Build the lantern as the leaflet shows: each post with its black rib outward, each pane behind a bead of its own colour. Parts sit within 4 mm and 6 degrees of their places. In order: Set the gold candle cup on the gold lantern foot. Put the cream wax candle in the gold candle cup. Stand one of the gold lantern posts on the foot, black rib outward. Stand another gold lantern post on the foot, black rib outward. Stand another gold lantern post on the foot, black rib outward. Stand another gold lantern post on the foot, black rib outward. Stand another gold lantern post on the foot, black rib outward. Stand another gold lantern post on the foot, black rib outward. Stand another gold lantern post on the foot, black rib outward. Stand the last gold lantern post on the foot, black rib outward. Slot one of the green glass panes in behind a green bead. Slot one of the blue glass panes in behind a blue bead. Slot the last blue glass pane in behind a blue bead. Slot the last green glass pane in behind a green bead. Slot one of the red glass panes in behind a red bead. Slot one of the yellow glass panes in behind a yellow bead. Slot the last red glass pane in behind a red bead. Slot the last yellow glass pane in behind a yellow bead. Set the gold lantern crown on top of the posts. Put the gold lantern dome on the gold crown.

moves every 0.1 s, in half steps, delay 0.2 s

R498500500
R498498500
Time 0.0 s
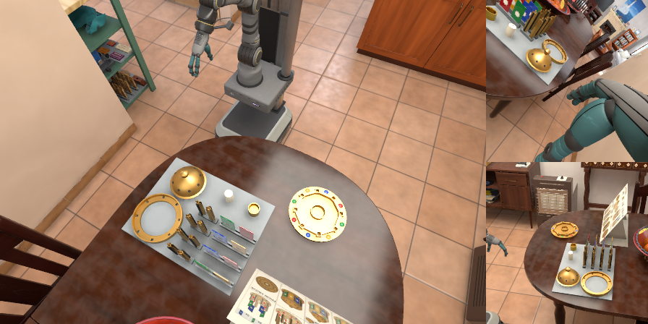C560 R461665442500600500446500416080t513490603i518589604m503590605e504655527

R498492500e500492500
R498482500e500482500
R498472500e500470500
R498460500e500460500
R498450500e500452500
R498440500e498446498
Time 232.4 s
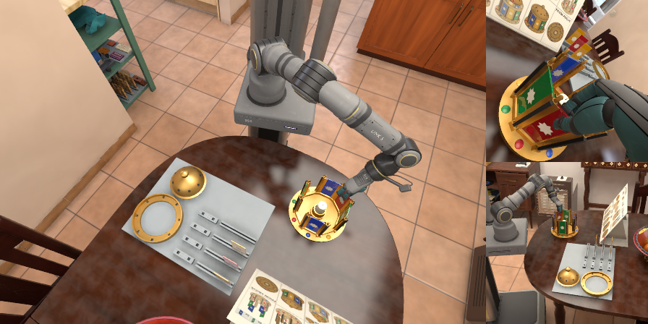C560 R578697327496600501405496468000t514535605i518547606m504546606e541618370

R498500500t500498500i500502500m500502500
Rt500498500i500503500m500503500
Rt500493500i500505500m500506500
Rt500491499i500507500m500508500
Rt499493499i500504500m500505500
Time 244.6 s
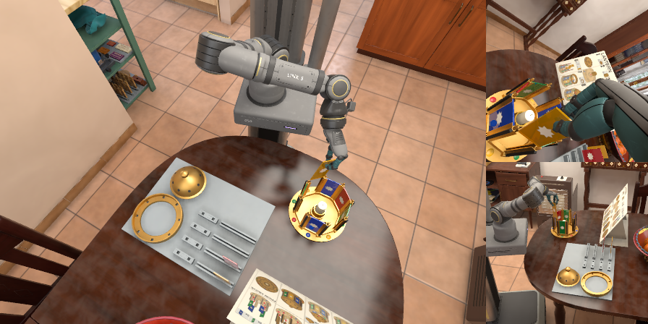C560 R559669341487599489525492403000t513532604i518543605m504544605e481608386

R500502500
R500506500
R502508500e504506492
R504506502
R506504502
R506504502
R504504500
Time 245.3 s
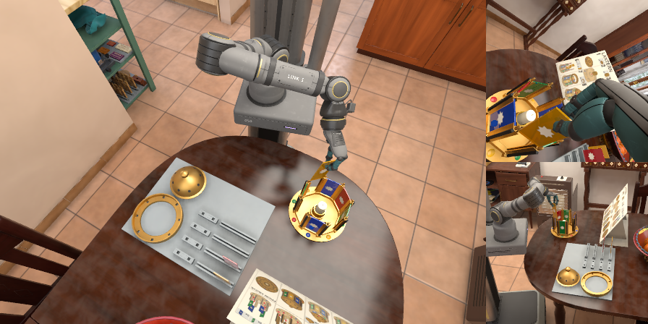C560 R560670341487599489525492403000t513532604i518543605m504544605e481609385

R500506500
R498510500
R498514500
R498512500
hold
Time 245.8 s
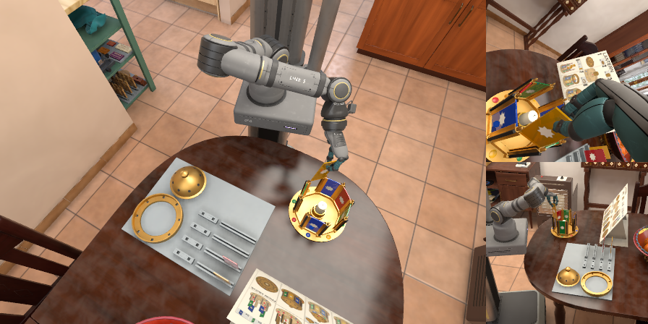C560 R561671341487599489525492403000t513532604i518543605m504544605e482609384

hold
hold
hold
R486508495503500488500
R476522493507502478500
R469542492508502471500
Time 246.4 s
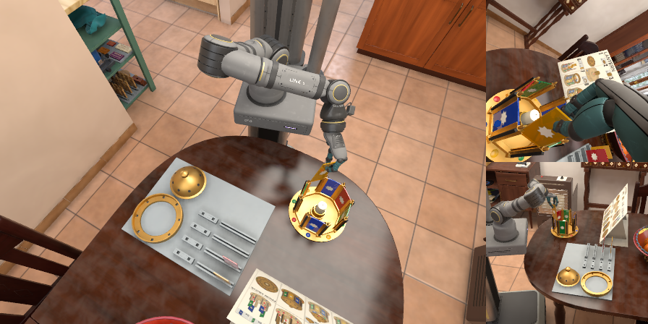C560 R561673341488599489525492403000t513532604i518543605m504544605e481609384

R474560493507502476500
R482580495505500482500e468550500
R488590497e483548487
R492590500
R496582502
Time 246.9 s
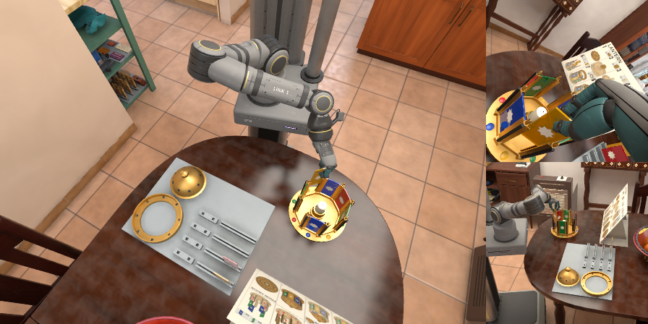C560 R557683340502600493523493403000t513532604i518543605m504544605e473618386

R498564502t501508498i499496499m500499500
R500546500
hold
hold
hold
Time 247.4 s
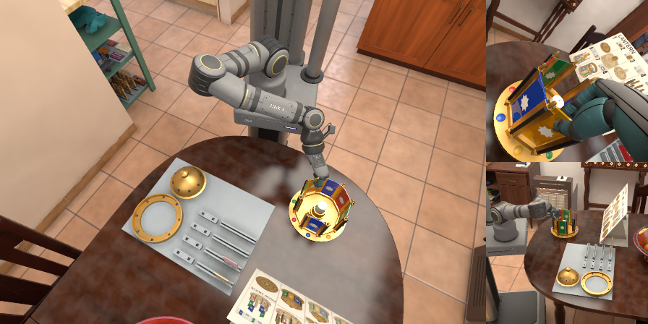C560 R556696340504600493523493403000t513532605i517543606m504545606e474623382

R498500500
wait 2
Rt500504499i500498499
Rt500499500i500501500m500499500
Rm500501500
Rt500499500i500503501m500502500
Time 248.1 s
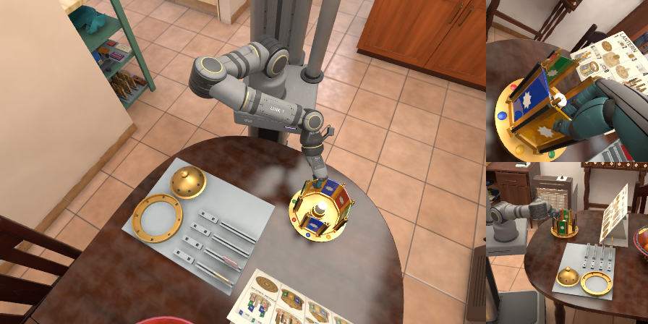C560 R556697340504600493523493403000t513532605i517543606m504545606e474624382

Rt500499500i500505501m500504500
Rt501498499i500507501m500504500
Rt501493500i500511500m500508500
Rt500494500i500511500
Rt500496500i501510500
